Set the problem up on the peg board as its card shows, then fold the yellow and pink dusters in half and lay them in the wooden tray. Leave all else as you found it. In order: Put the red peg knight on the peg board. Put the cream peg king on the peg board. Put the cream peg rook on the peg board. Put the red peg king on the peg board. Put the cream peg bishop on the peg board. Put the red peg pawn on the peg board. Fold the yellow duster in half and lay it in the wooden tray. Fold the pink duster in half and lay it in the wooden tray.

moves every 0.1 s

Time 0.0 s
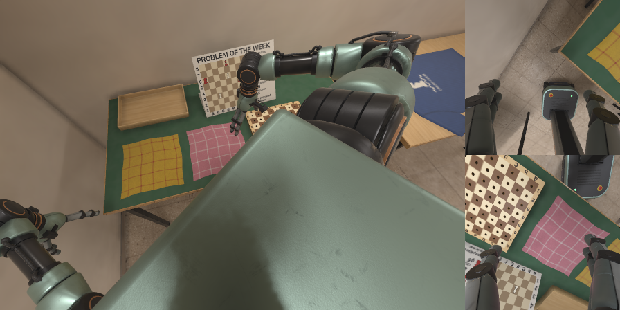C562 R514651370500600500436500423126t500425646i512574647m488574647e584567343 L368669267500600500563500577126t500575645i512426647m488426647e429618216 E450562

R501498498 L500499499
B500497497
B500489488
B501477475
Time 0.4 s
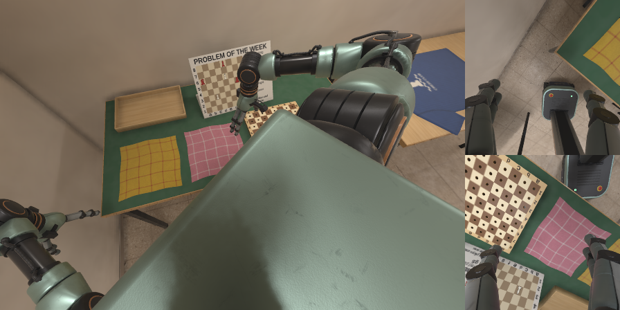C562 R514650370501600500436500423126t500425646i512574647m488574647e585567345 L368669267501600500563500577126t500575645i512426647m488426647e430618217 E450562

B501465463
B501455452
B500447443
B500440435
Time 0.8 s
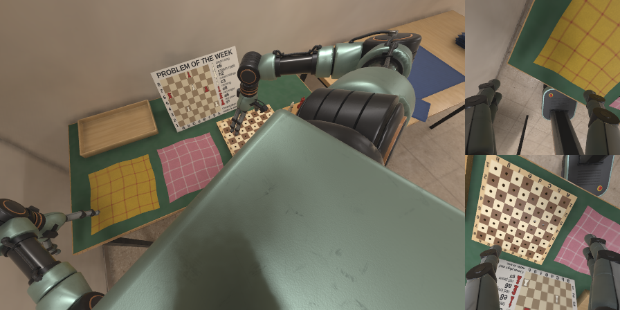C562 R514651370500600500436500423126t500425646i512574647m488574647e585566343 L368669267500600500563500577126t500575645i512426647m488426647e429618216 E450562

B499434429
B499433426
B498433426
B499433426
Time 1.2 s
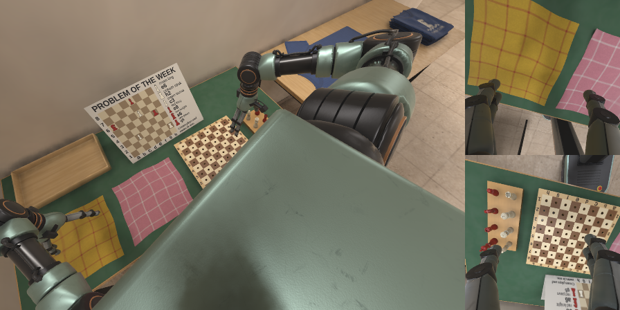C562 R514651370500600499436500423126t500425646i512574647m488574647e579566342 L368669266500600500563500577126t500575645i512426647m488426647e427618210 E450562

R502498498 B499436431
B500442437
B500452447
B500461456
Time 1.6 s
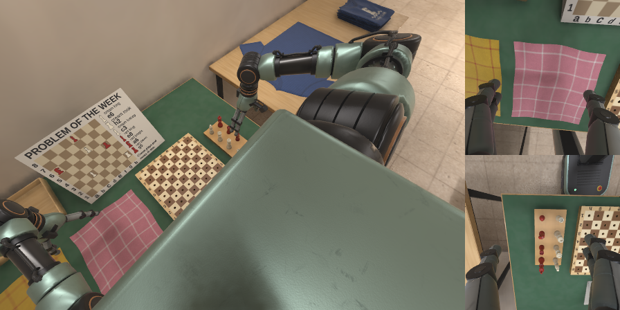C562 R513651369500600499436499423126t500425646i512574647m488574647e580566341 L367669265500600499563501577126t500575645i512426647m488426647e426618211 E450562

B500470467
B501482480
L499500497 B501493492
hold
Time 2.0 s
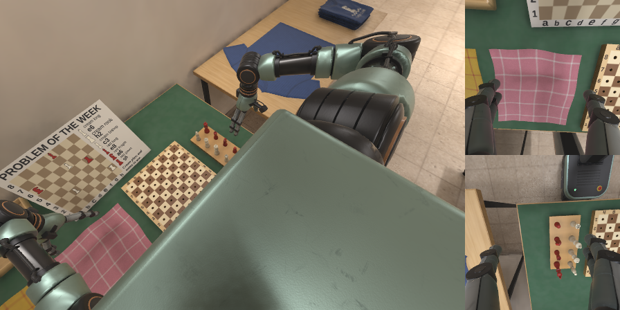C562 R513651369500600499436499423126t500425646i512574647m488574647e583567342 L367669266500600499563501577126t500575645i512426647m488426647e427618215 E450562

hold
hold
hold
hold
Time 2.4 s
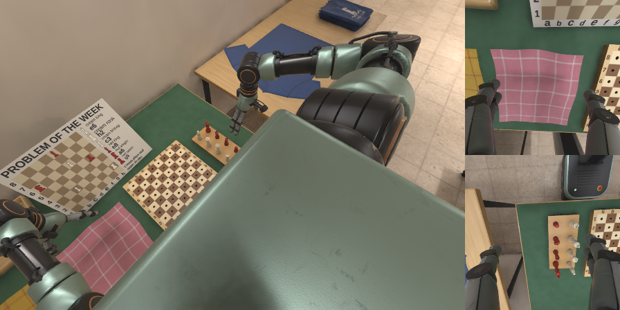C562 R514651370500600500436500423126t500425646i512574647m488574647e585567343 L368669267500600500563500577126t500575645i512426647m488426647e429618216 E450562

hold
hold
hold
hold
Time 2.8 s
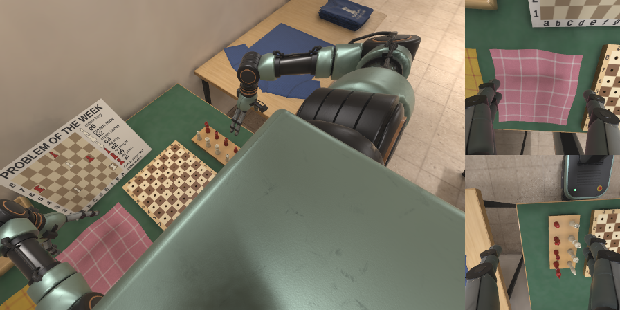C562 R514651370500600500436500423126t500425646i512574647m488574647e584567343 L368669267500600500563500577126t500575645i512426647m488426647e429618216 E450562

E510499
E534496
R502499499 E568492
E600488
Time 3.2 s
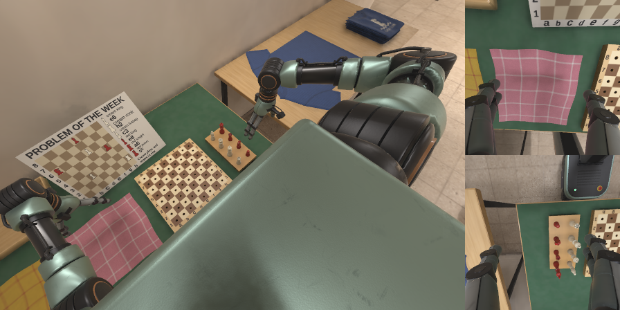C561 R536651366500600500424500435126t500425646i512574647m488574647e601567327 L375669288500600500575500566126t500575645i512426647m488426647e426618228 E459561

E618486
E618486
E602488
E570491
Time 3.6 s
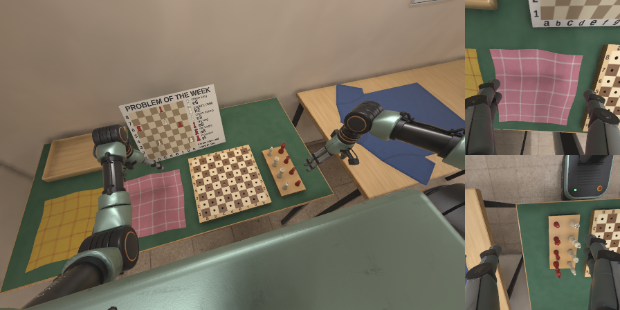C558 R593652333500600500403500477126t500425646i512574647m488574647e633568270 L414670339500600500597500524126t500575645i512426647m488426647e432619261 E487558

hold
hold
hold
hold
hold
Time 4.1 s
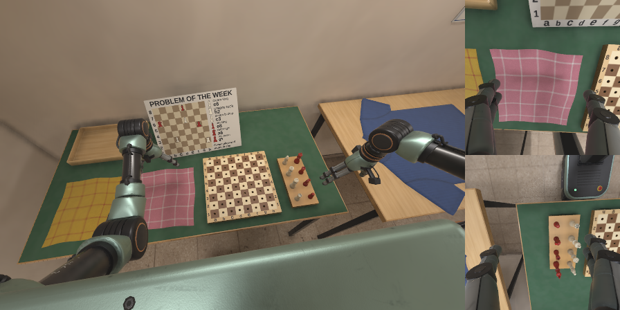C557 R601652325500600500401500485126t500425646i512574647m488574647e635568258 L423670345500600500599500515126t500575645i512426647m488426647e435620267 E491557

hold
R498501501500505500500t500501500i500499500m500499500 L501499492500503500500
R496504504500510500500t500510500i500490500m500490500 L502498484500507500500
R493508506501514501500t500512500i500488500m500488500 L503498478500510500500
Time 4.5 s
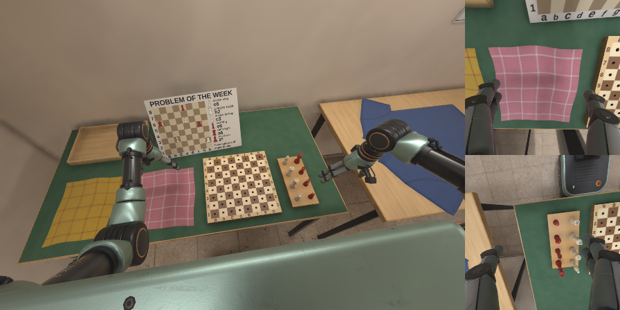C557 R600653326500600499400499492126t500427646i512571647m488571647e633576256 L424670342500600500599500510126t500575645i512426647m488426647e435621264 E491557

R492510507501516501500t500511500i500489500m500489500 L504498474500512500500
R491510508501518501500t500508499i500490499m500490499 L504498472500513500500
R490511509501519501500t500507500i500489500m500489500 L504498470500513500500
R490511509501519501500t500506500i500489500m500489500 L504498470500513500500
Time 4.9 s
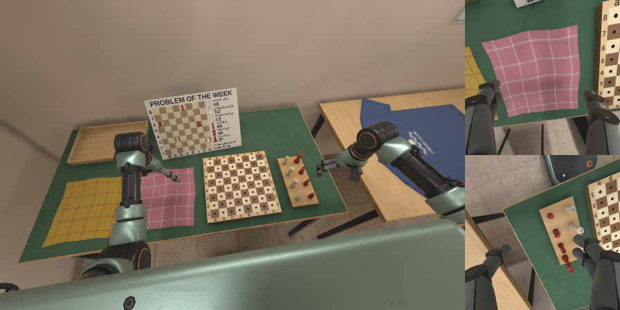C557 R597658330498600501402497517099t500441646i512556647m488556647e625593255 L425670332500600500600500492126t500575645i512426647m488426647e437626254 E491557

R491511509501519501500t500506500i500488500m500488500 L505498470499514500500
R491510510501518500500t500507500i500489500m500489500 L505498470499514499500
R491510509501518500500t500508500i500489500m500489500 L504498470500514499500
R490511509501519501500t500508500i500488500m500488500 L504498469500514500500
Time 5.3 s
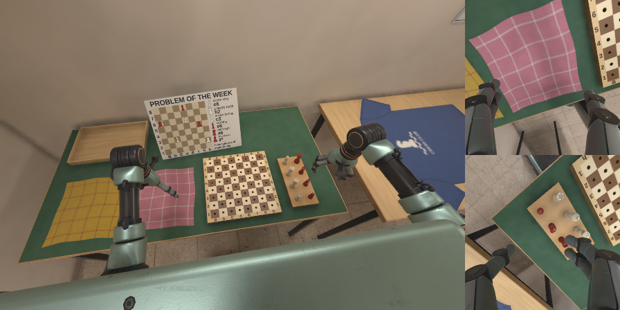C557 R593664335497600503412496547075t500449646i512542647m488542647e616604256 L428669318500600500595500469126t500575645i512426647m488426647e439629242 E491557

R491511509501519501500t500508500i500488500m500488500 L504498469500514500500
R491510510501518501500t500509500i500488500m500488500 L505498470499514500500
R491510509501518501500t500509500i500489500m500489500 L505498471499513500500
R491511509501518501500t500510500i500495500m500495500 L504498472500513500500
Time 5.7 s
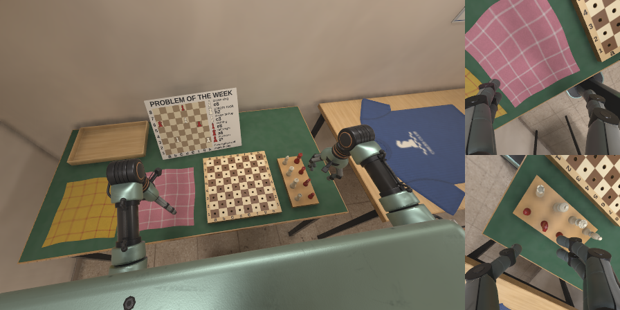C557 R589669340496600504427494569052t500459646i512528647m488528647e608611259 L430668305500600500587500451126t500575645i512426647m488426647e442630231 E491557

R491511509501518501500t500512500i500495500m500495500 L504499474500512500500
R493508507501515501500t500512500 L503499478500510500500
R495505505500511500500t500502499i500497499m500497499 L503499483500507500500
R497502503500505500500t500506498i500493498m500493498 L501499491500504500500
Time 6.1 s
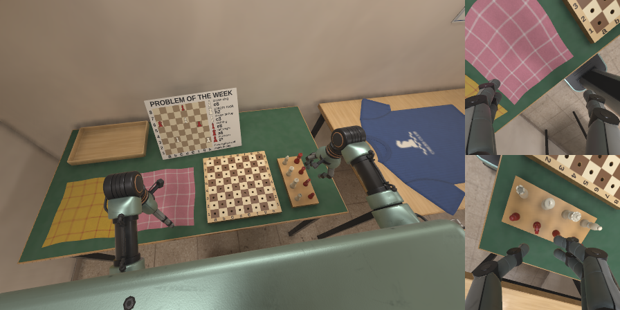C557 R586672343496600505442493581038t500469646i512525646m488525646e602615261 L432668297500600500580500440126t500575645i512426647m488426647e445629222 E491557

Rt500503499i500498499m500498499 L500499497
Rt500510498i500495499m500495499
Rt500513497i500493498m500493498
Rt500499501i500502501m500502501
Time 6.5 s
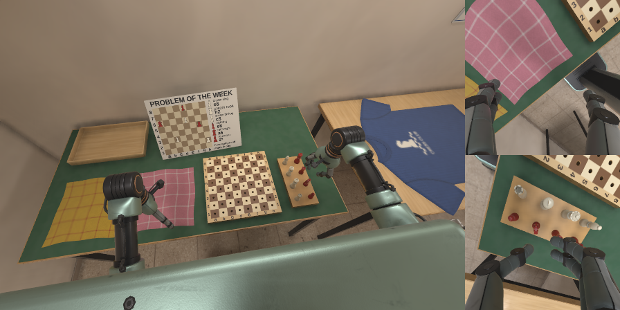C557 R586673343496600506442493581025t500478644i512520645m488520645e601616261 L432668297500600500580500440126t500575645i512426647m488426647e445629221 E491557

Rt500496502i500505501m500505501
R499498498 L499499498
R499498497
hold
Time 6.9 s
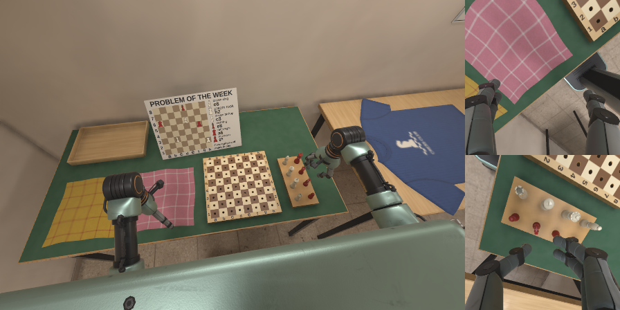C557 R586672343496600506442493581033t500474645i512524646m488524646e601616261 L432668297500600500580500440126t500575645i512426647m488426647e445629221 E491557

hold
hold
R499502495500505500500
R498508490500509500500
R497520489501509500500
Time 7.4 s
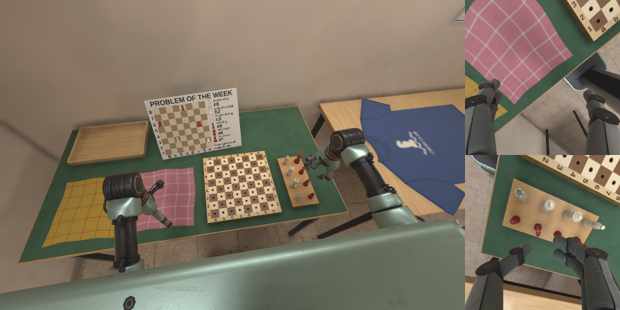C557 R586674341496600506448493585034t500474645i512525646m488525646e602616259 L432668297500600500580500440126t500575645i512426647m488426647e444629221 E491557

R497530491501507500500
R498533495500504500500
R499530498
R500522500
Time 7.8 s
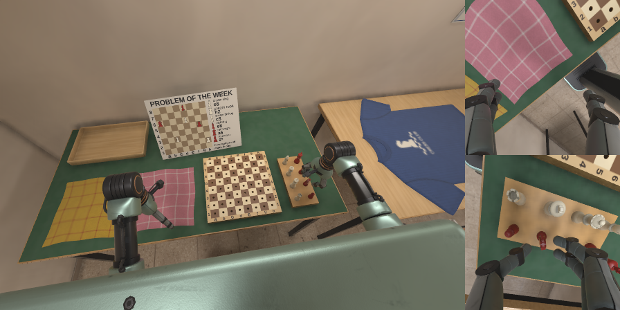C557 R585687339496600506453493588034t500474645i512525646m488525646e596620257 L432668297500600500580500440126t500575645i512426647m488426647e444629221 E491557

R500515499
R500508499
R500503499
hold
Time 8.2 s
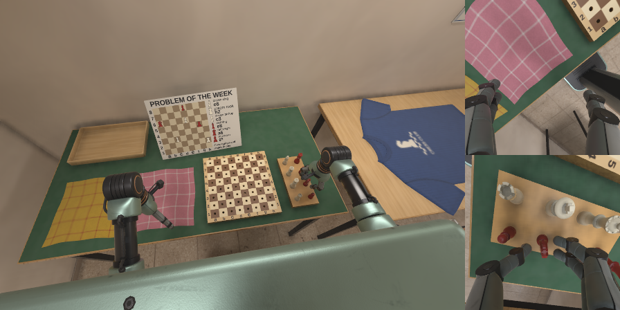C557 R586692339496600506453493588034t500474645i512525646m488525646e594621257 L432668297500600500580500440126t500575645i512426647m488426647e444629221 E491557

hold
hold
R499500499t500502499
Rt500506499i500497500m500497500
Rt500505500i500496500m500496500
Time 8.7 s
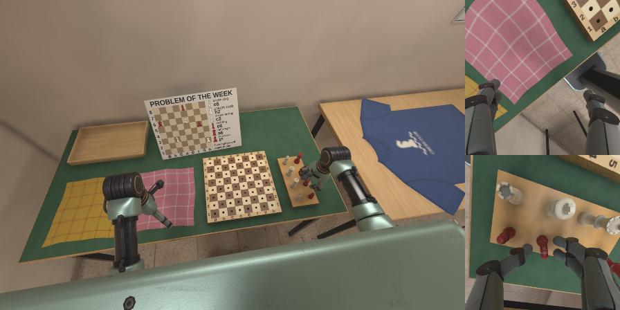C557 R585692339497600506453493588030t500477645i512524646m488524646e594621257 L432668297500600500580500440126t500575645i512426647m488426647e444629221 E491557

hold
Rt500503501i500496501m500496501
Rt500504500i500496500m500496500
Rt500505500i500496500m500496500
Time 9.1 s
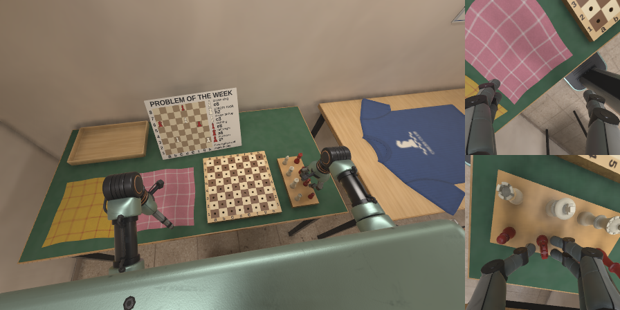C557 R585692339497600506453493588021t500481645i512519647m488519647e594621257 L432668297500600500580500440126t500575645i512426647m488426647e444629221 E491557

Rt500505500i500495500m500495500
Rt500505500i500495500m500495500
Rt500505500i500495500m500495500
Rt500505500i500495500m500495500
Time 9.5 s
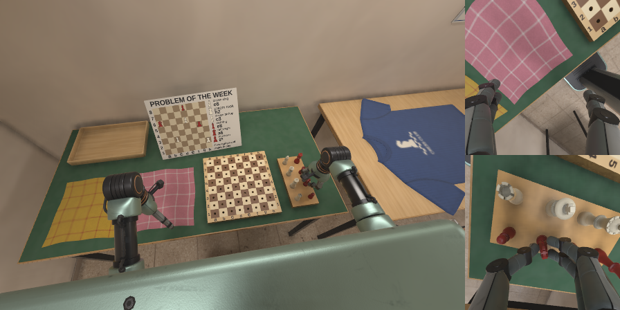C557 R585692339497600506453493588010t500487645i512514647m488514647e594621257 L432668297500600500580500440126t500575645i512426647m488426647e444629221 E491557

Rt500505500i500495500m500495500
Rt500501499i500499499m500499499
Rt500507497i500495498m500495498
Rt500513493i500490495m500491495
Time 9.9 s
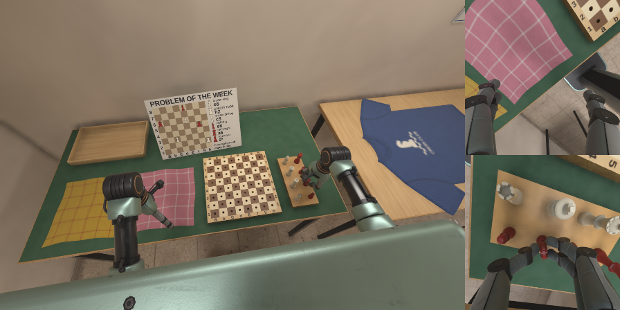C557 R585692339497600506453493588008t500488645i512513647m488513646e594621257 L432668297500600500580500440126t500575645i512426647m488426647e445629221 E491557

R500498499t500516492i500488495m500488495
R499491499
R499483499
R500476499500500499500
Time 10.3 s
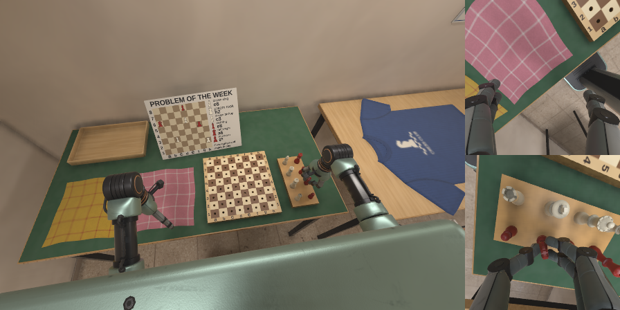C557 R585688339497600506453493588006t500489645i512513646m488512646e595620257 L432668297500600500580500440126t500575645i512426647m488426647e445629221 E491557

R500471499
R499460499
R497452500
R487454506
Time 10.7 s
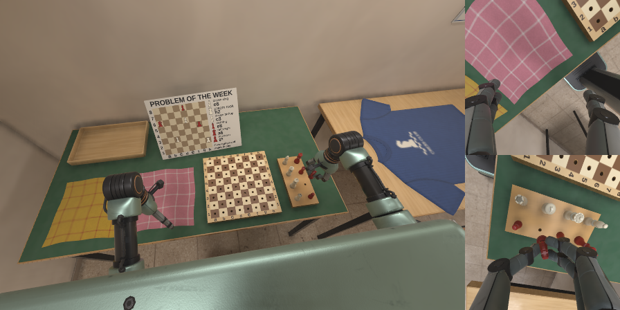C557 R585674339497600507453493588006t500489645i512513646m488512646e602616257 L432668297500600500580500440126t500575645i512426647m488426647e444629221 E491557

R474464512
R461479518 L499500499
R453492521
R450498522500501500500
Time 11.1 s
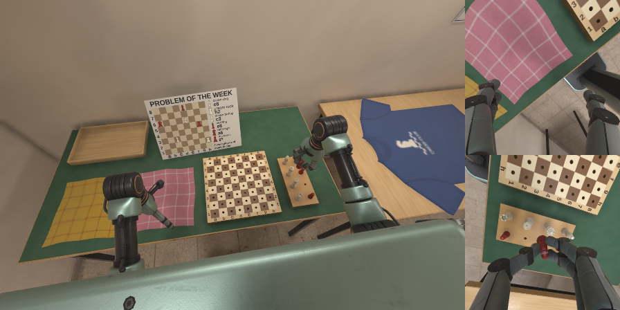C557 R568664347497600506453493588006t500489645i512513646m488512646e587622266 L432668297500600500580500440126t500575645i512426647m488426647e445629221 E491557

R451499522
R451499522
R452499522
R452499523
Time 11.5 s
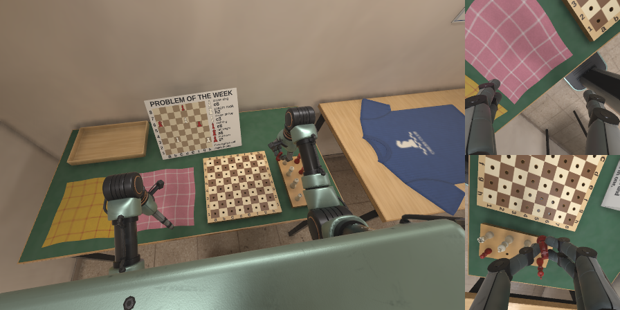C557 R548664357497600506454493589006t500489645i512513646m488512646e563624276 L432668297500600500580500440126t500575645i512426647m488426647e445629221 E491557

R451499523
R452498522
R453498521
R462499518
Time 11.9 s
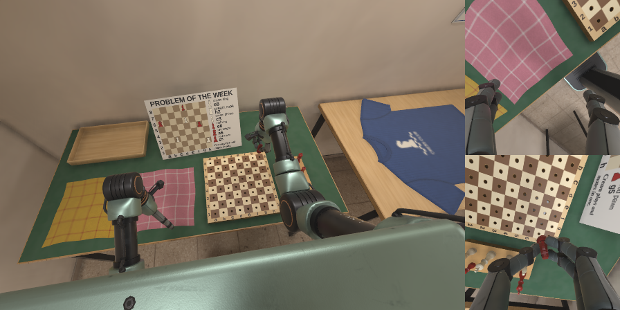C557 R528664367497600506454493588006t500489644i512513646m488512646e545619285 L432668297500600500580500440126t500575645i512426647m488426647e445629221 E491557

R473499512
R486499506
hold
R500499499
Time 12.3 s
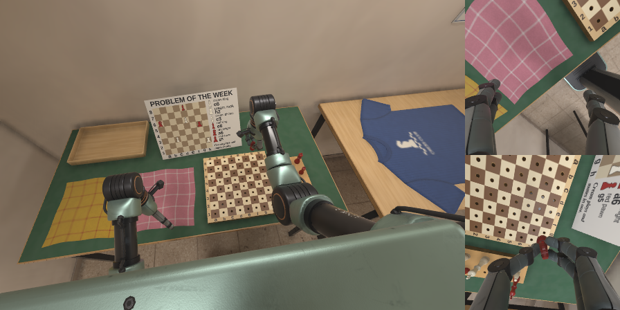C557 R522664369497600506454493588006t500489644i512513646m488512646e540616288 L432668297500600500580500440126t500575645i512426647m488426647e445629221 E491557

hold
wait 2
R501499500
Rt500514494i500487495
hold
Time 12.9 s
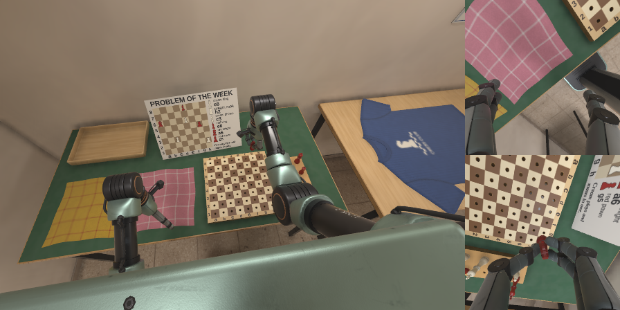C557 R522664369497600507454493588006t500489645i512513646m488512646e540616288 L432668297500600500580500440126t500575645i512426647m488426647e445629221 E491557

R501499499
hold
hold
B498503504
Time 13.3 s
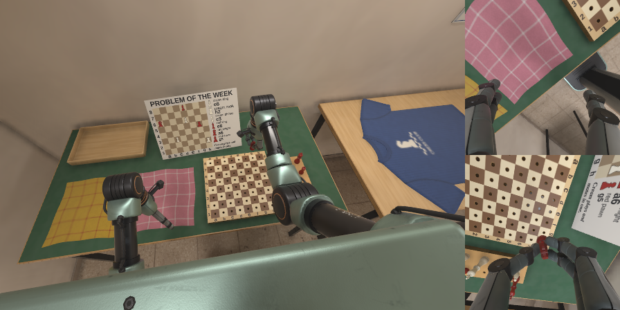C557 R523664369497600507454493588006t500489645i512512646m488512646e540616288 L432668297500600500580500440126t500575645i512426647m488426647e445629221 E491557

B491513516
B481526532
L496499495500500499500 B473537544
B469542550
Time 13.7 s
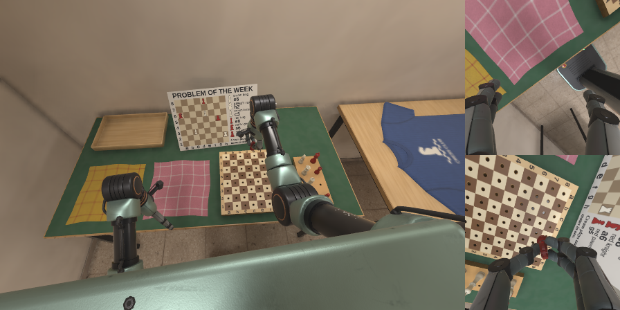C557 R522664368497600506454493588006t500489645i512512646m488512646e542616287 L431667295499600499580500440126t500575645i512426647m488426647e445629222 E491557

B471539548
B478530537
B488517522
hold
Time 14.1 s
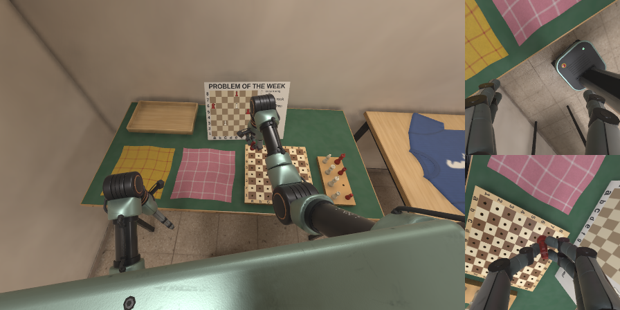C557 R524663371498600507454493588006t500489645i512512646m488512646e544616291 L434668298501600500580499440126t500575645i512426647m488426647e448630224 E492557

hold
hold
hold
hold
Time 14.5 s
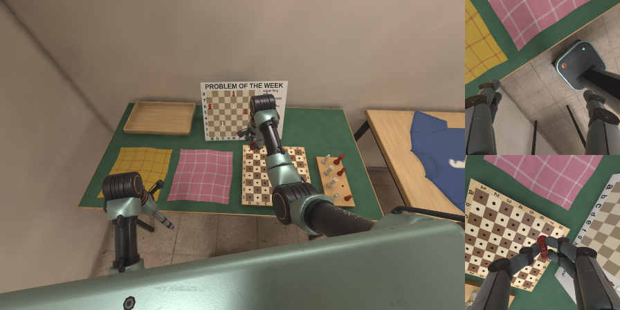C557 R522665369497600506454493589006t500489645i512512646m488512646e539615287 L431667296500600499580500440126t500575645i512426647m488426647e443629220 E491557

hold
hold
hold
hold
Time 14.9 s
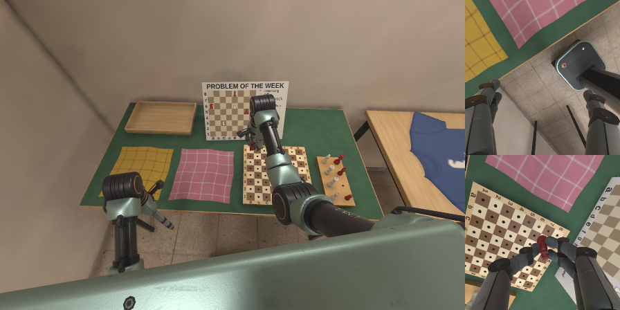C557 R523664370497600507454493588006t500489645i512512646m488512646e540616288 L432668297500600500580500440126t500575645i512426647m488426647e445629221 E491557

hold
R501512498498500500500
R501528497496500501500
R502540498
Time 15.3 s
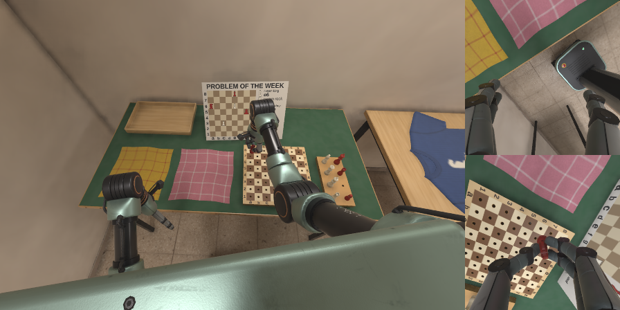C557 R523672369497600503454496589006t500489645i512512646m488512646e542615290 L432668297500600500580500440126t500575645i512426647m488426647e445629221 E491557

R502544499
R501538499500500500500
R500527499
R500514499
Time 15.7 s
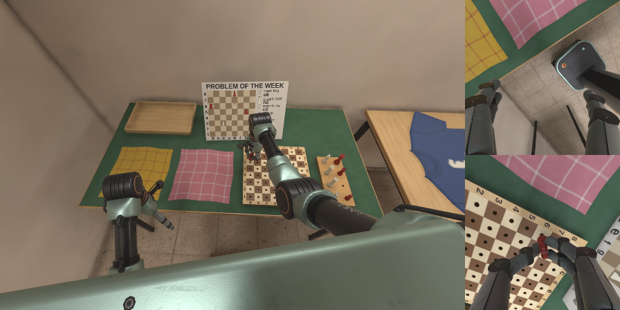C557 R523687369497600502454497589006t500489645i512512646m488512646e542614291 L432668297500600500580500440126t500575645i512426647m488426647e445629221 E491557

hold
hold
R500499499
hold
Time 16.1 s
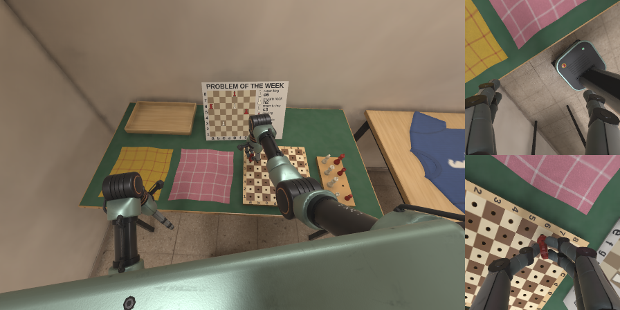C557 R523688369497600502454496589006t500489645i512512646m488512646e543614291 L432668297500600500580500440126t500575645i512426647m488426647e445629221 E491557

hold
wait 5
R500499498
R499501497
R499503497
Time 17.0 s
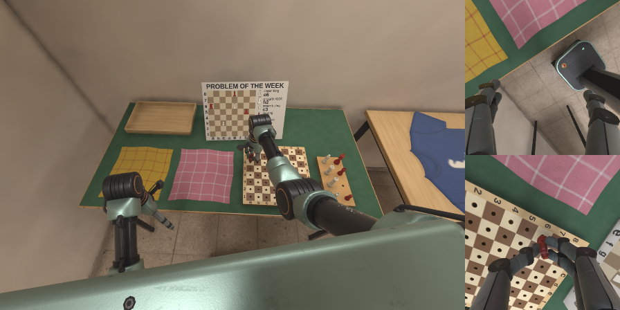C557 R523688369497600503454496589006t500489645i512512646m488512646e542614291 L432668297500600500580500440126t500575645i512426647m488426647e445629221 E491557

R499504497
R500503498
R501503499
R501504499
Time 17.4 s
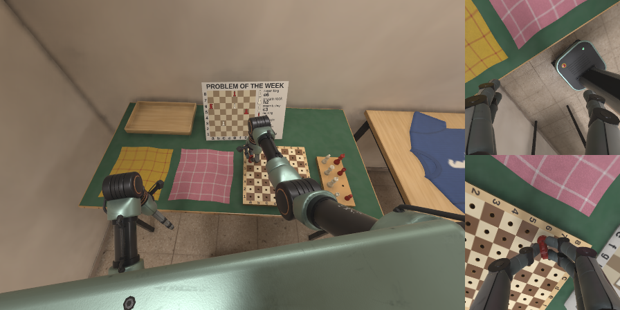C557 R523690368497600503454496589006t500489645i512512646m488512646e542614291 L432668297500600500580500440126t500575645i512426647m488426647e445629221 E491557

R500505499
R500505499
R500505499
R501504499
